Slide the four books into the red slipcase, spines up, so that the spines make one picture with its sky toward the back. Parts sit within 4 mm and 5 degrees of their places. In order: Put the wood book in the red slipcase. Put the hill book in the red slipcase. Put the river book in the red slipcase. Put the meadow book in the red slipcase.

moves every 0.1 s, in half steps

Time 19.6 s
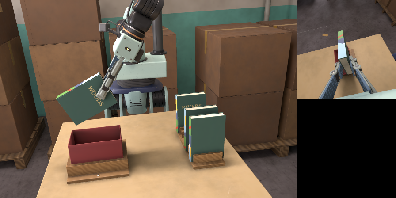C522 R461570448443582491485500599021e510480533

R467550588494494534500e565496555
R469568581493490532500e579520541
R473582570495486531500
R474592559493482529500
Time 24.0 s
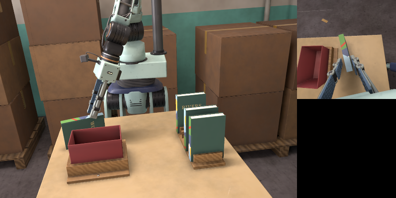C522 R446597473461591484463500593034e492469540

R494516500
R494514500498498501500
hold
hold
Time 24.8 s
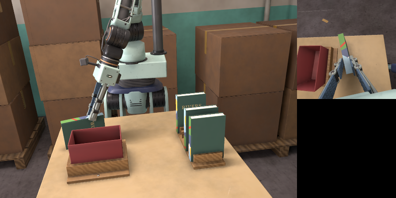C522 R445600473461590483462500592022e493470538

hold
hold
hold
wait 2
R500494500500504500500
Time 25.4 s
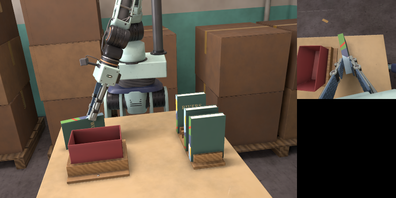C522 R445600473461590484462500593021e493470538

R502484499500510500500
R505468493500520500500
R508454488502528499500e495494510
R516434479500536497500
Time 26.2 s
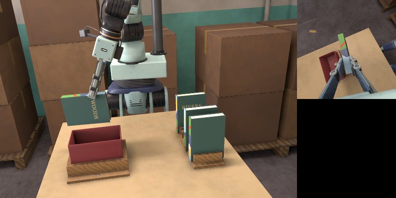C522 R452572460462593501502500600021e492470538

R536432412496494495500
R538448405497484497500
R532466405499482498500
R527486417499484498500
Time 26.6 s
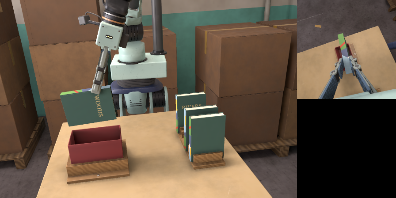C522 R460563439465594497492500600021e492477528

R520500434499486498500
R514506454497492500500
R509510471497496500500
R505512488
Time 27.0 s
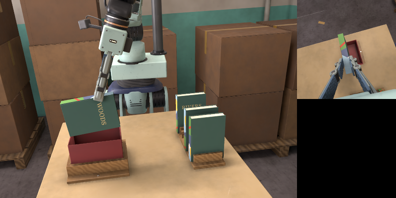C522 R463565430466594495486501599021e492485521

R500512497
R500508500
R500504500
hold
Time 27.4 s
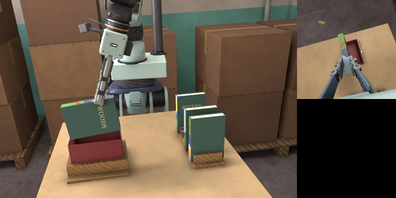C522 R463567430466594494486501599021e493485520

hold
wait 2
R498508501
R497518503498500501500
R497520503
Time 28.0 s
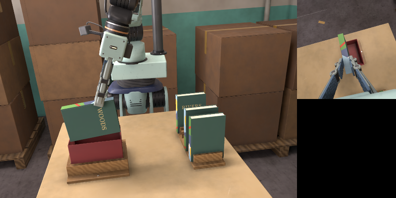C522 R462569430466594494486501599021e493485520

R498514501
R497510500
R493508498
R496510501500500503500
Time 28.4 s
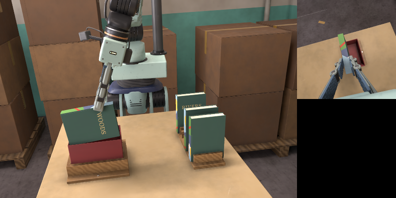C522 R461572430465594494486502599021e493486519

R501514502
R507520502499500508500
R510526499498500510500
R511534501498500510500
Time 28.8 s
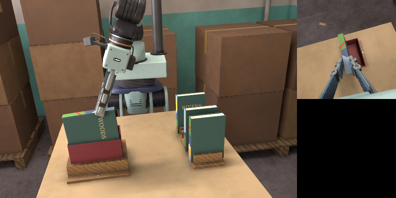C522 R462576430461592493486502599021e496487519

R508542501499500508500
R504546499
R503550497
R500550497
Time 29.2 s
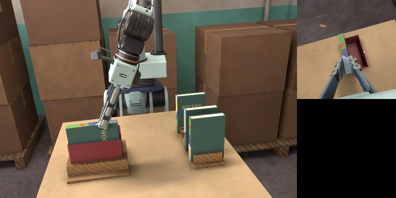C522 R464587430458590493486501599021e499492516

R500546497
R502534499
R502520499
R502508499
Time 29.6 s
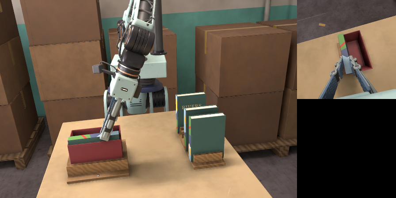C522 R464595429458590493486501599021e500495514

R502504499
hold
R500500500
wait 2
R500502500500500500510
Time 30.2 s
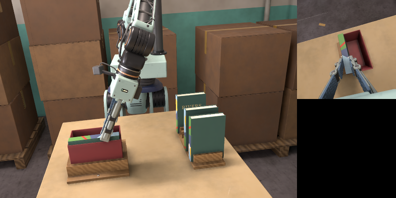C522 R464595429458590493486502599021e500496514

hold
hold
hold
hold
hold
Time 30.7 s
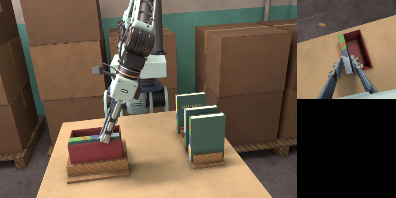C522 R464596429458590493486502599032e500496513

R503494500500502497508
R508488501501502492500
R516480500503502482500
R523476502504502471500
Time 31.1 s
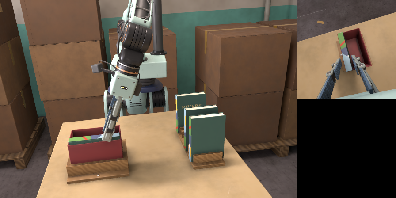C522 R466593429464593494488501599040e497494514

R531474503505504456500
R542474503507506447500
R551480504508506438500
R562488505509506430500
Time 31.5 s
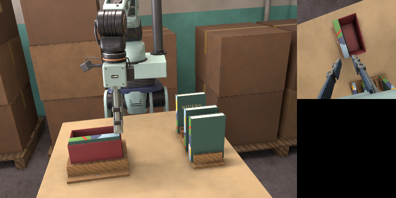C522 R475588430501600499492501600040e482491513

R569496504508504425500
R576502503508500425500
R581508502506498427500
R582512501506498430500
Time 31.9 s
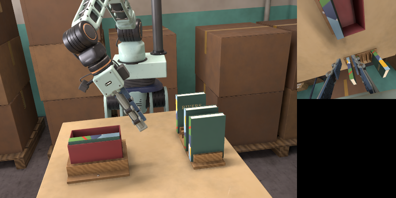C522 R491589431552585504493500600040e465498509

R581514500506496432500
R574516498505494438500
R563516497504496449500
R548514498505496462500
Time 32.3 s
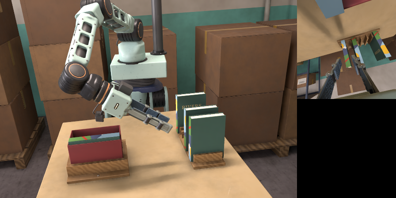C522 R508592430584554509489500599040e455517503

R533508498502498475500
R520508499501500486500
R508504501500500494500
hold
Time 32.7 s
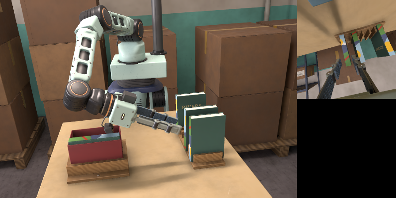C522 R513594430590543511488500599040e454525501

hold
hold
R506504500500500500497
R511506501
R523512502500500500495
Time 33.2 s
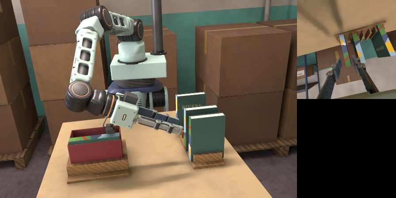C522 R514594430590542511488500599040e454525500

R531514503
R535516504500500503500
R532514504
R524512503
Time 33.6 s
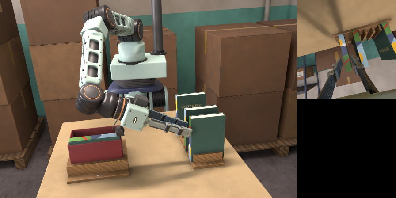C522 R521597431589543511487500599035e457525500

R514508501
R508504501
hold
hold
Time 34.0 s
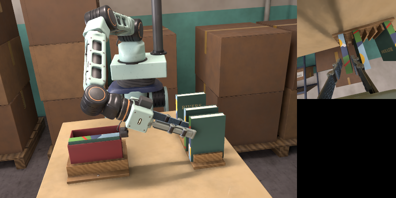C522 R523599431589543511487500599035e458525499

R498500501500500500465
hold
hold
hold
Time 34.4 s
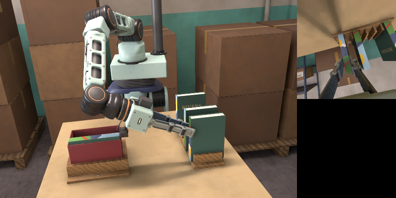C522 R523599431589543511488500599022e458525499

hold
hold
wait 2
R496494498
R492484496500500503500
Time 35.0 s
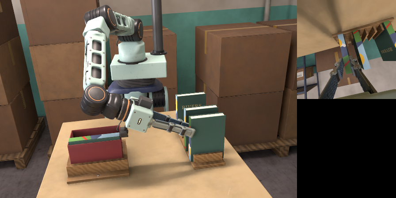C522 R523599431589544511488500599021e458525500

R485466497498500507500
R476450499499500511500
R463432497497500521500
R455420496496498532500
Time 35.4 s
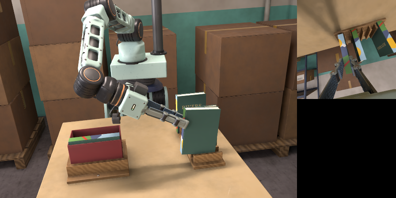C522 R517588430584553510488500599021e459514503

R451416497495496541500
R446416496492494549500
R445426497490488553500
R445434500487478553500
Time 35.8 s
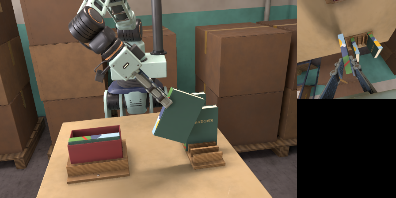C522 R505571430558581510483500599021e468498509

R446450501485466550500
R452464502484456543500
R457474502484446534500
R463484503484438527500
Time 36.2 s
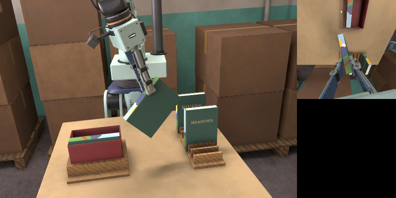C522 R495562430528595512457501590021e477497509

R467490502484432521500
R473490502485430516500
R476494502485432510500
R474494501484432509500
